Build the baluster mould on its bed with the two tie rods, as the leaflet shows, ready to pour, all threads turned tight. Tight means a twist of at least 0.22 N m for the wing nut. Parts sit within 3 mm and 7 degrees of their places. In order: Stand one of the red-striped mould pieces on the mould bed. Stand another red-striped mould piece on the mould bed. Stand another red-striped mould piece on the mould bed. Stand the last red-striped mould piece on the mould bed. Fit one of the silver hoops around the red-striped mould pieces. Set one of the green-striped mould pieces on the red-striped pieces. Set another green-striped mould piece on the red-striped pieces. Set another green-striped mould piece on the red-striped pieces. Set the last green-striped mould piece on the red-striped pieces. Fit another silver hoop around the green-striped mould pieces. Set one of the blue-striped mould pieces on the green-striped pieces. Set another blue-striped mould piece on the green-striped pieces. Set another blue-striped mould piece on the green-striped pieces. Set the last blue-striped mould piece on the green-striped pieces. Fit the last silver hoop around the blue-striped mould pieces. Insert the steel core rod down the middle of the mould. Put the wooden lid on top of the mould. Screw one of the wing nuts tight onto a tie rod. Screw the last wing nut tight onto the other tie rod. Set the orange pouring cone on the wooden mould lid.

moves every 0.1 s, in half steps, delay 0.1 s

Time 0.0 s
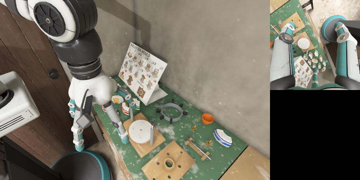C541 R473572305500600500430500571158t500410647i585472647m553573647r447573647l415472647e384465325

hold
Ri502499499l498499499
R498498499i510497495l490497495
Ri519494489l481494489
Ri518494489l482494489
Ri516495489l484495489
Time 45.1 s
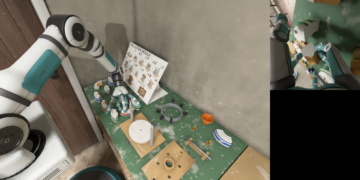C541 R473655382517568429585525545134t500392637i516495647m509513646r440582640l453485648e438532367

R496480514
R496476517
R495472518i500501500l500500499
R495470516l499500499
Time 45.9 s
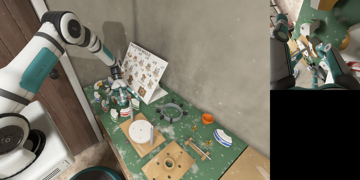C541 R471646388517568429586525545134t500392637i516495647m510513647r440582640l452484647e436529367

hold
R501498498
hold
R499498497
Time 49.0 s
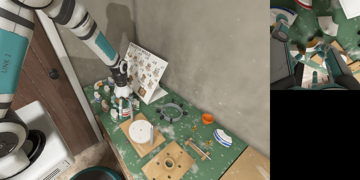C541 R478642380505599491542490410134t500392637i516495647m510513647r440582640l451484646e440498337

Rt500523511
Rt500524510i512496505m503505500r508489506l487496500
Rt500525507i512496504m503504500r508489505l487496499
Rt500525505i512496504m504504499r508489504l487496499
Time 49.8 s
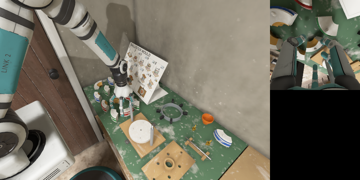C541 R478642380505599491542490410084t500450653i539488653m516523645r458558651l423475644e440498337

Rt500516496i513495501m505507501r507489501l488496495
Rt500510496i513495500m505507501r506491500l488496495
Ri513496499m505507501r505493500l490496495
Ri514496499r504495499l492497497
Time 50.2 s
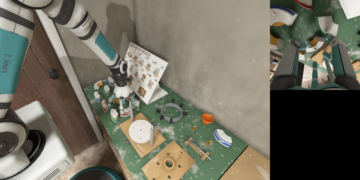C541 R478642380505599491542490410067t500470648i555482654m522530646r466546652l408470639e440498337

Ri514496498r503496499l494498498
Ri513496497r502497499l495499498
Ri513496497r502497499l495499498
Ri513496496r502497499l495498498
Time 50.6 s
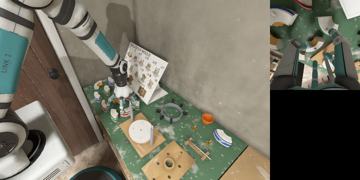C541 R478642380505599491542490410065t500471647i571477652m525534647r470541651l401468636e440498337

Ri513496496r502497499l496498498
Ri513496495r502497498l496498498
Ri512496494l496499497
Ri510497495r502497498l496499497
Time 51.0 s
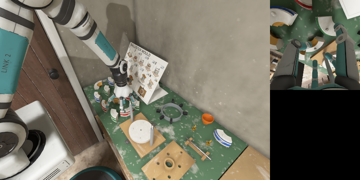C541 R478642380505599491542490410062t500471647i587472647m525534647r473538649l395466634e440498337

Ri509497495r502497498l496499498
Ri510497494
Ri508497495l496499498
Ri507497495l497499498
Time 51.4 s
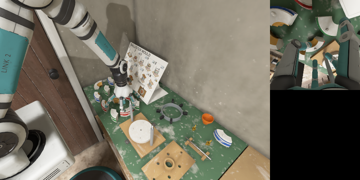C541 R478642380505599491542490410060t500471647i598468640m525534647r475535647l391464631e440498337

Ri506498495
R499496497i506498495
Ri506498494
Ri507498494
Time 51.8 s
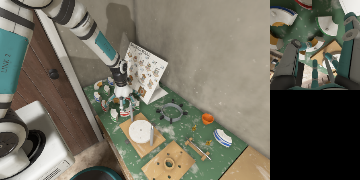C541 R478642380505599491542490410060t500471647i605466635m525534647r475534646l388464629e440498337

hold
hold
hold
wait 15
R499504497
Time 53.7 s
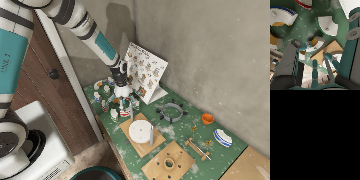C541 R478642380505599491542490410060t500471647i611464630m525534647r475534646l388464629e440497337

R499512497502500501500
R499526497
R499538497
R499544497
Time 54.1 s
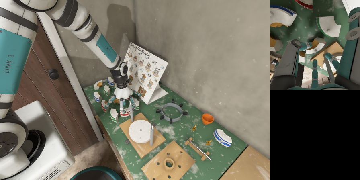C541 R477646380504600491542490410060t500471647i611464630m525534647r475534646l388464629e441499338

R500542500
R501530498
R499516497
hold
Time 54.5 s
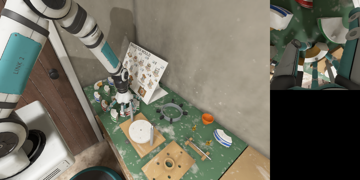C541 R478654381504600491542490410060t500471647i611464630m525534647r475534646l388464629e444504343

R499500497
hold
hold
Rt500510500m495494500r504494501
hold
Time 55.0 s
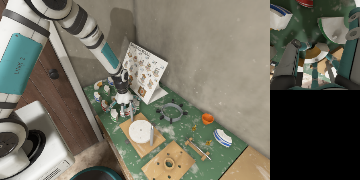C541 R477655380504600491542490410060t500471647i611464630m525534647r475534646l388464629e445505343

Rm495493500r505494500
Rt500504499r503496499
Rt500506498m497494499r504495499
Rt500508497m496492498r506492498
Rt500510496m495491497r506491497
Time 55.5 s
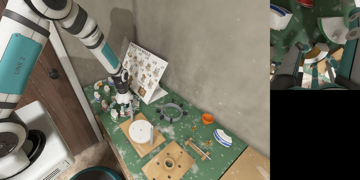C541 R477655380504600491542490410045t500480647i611464630m521529647r479529647l388464629e445505343

Rt500511495m494490496r507490496
Rt500513494m493490496r507490496
Rt500514493
hold
hold
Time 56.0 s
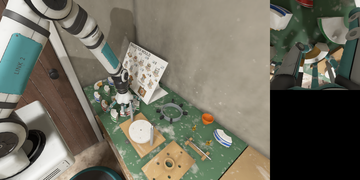C541 R477655380504600491542490410042t500480647i611464630m520527647r480528647l388464629e444505343

R499490497
R499478497
R499448497
R499420497
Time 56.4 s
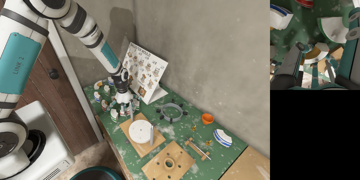C541 R477653381504600492542491410042t500481647i611464630m520527647r480528647l388464629e444503342

R501398498
R499392497
R499388497
R503388495
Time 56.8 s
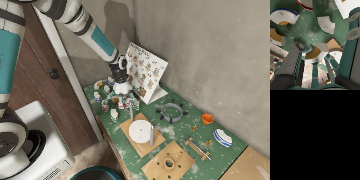C541 R477634380504600492542491410042t500481647i611464630m520527647r480528647l388464629e436493332

R510390481497506501500
R517400459497514501500
R531424427497526501500
R544454400496536499500
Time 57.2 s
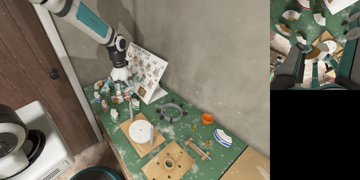C541 R479611376504600491538490408042t500481647i611464630m520527647r480528647l388464629e428485319

R552498388494540498500
R552538388494540498500
R549570393494538501500
R544586400496534499500
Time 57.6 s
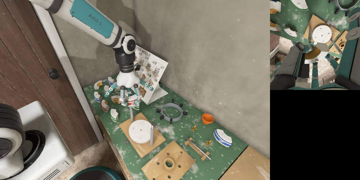C541 R489609354501599487511487401042t500481647i611464630m520528647r480528647l388464629e429483310

R535600418496528499500
R525606440496522499500
R513604466498512499500
R504592486
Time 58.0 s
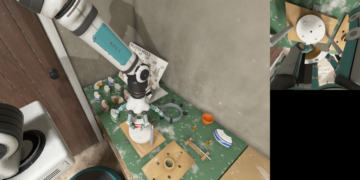C541 R497629337497599485489484402042t500481647i611464630m520528647r480528647l388464629e443488313

R498562496
R498532499
R498510499
hold
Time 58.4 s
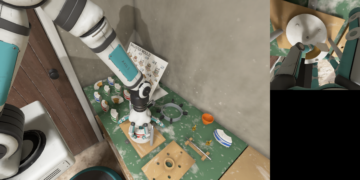C541 R498643336497599484488484402042t500481647i611464630m520528647r480528647l388464629e452495318

hold
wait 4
R499502497503502499500
R499506497507504497500
R498508496
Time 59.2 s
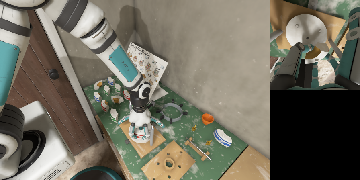C541 R498644336498599485487485402042t500481647i611464630m520528647r480528647l388464629e453495318

R498508499503500499500
R498510499
R498510499
R499508497
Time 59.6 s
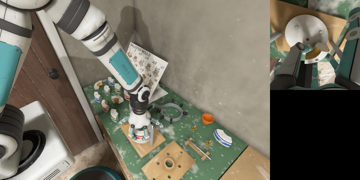C541 R497646336498599488486488402042t500481647i611464630m520528647r480528647l388464629e454496318

R499506497
hold
R498500499
hold
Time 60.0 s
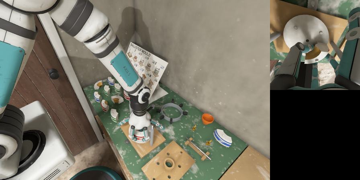C541 R497648336498599488486488402042t500481647i611464630m520527647r480528647l388464629e455497318

hold
hold
Rt500493499i495501504m504506500r496506500l503501502
Rt500493498m504505499r496505499
Rt500493498
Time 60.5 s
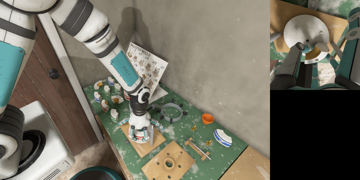C541 R497648336498599488486488402044t500480647i610464630m521528647r480529647l389464630e455497319

Rt500493498m503504500r496506500
Rt500488500m501502500r497503500
Rt500485502
Rt500483502
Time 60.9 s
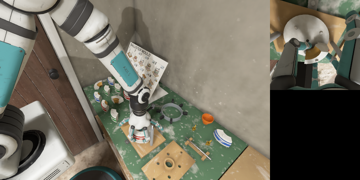C541 R497648336498599488486488402061t500469644i607465633m524533647r475535647l391465631e455497319

Rt500485501
hold
hold
hold
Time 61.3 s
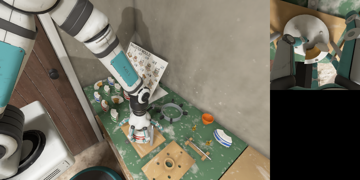C541 R497648336498599488486488402074t500450646i607465634m524533647r474535647l391465631e455497319

hold
R499490497
R498478499
R499450502
R497424508500498500500
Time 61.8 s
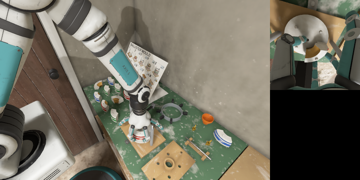C541 R497646336498599488486488402075t500449646i607465634m524533647r474535647l391465631e454496318

R491404528502494501500
R486396553501490503500
R482400579502488504500
R475410596504484505500
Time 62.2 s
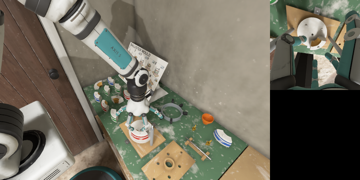C541 R496627342499599488491488401075t500449646i607465634m524533647r474535647l391465631e441487313

R473422607504482505500
R473438614504480505500
R471464617503480507500
R470490622504480508500
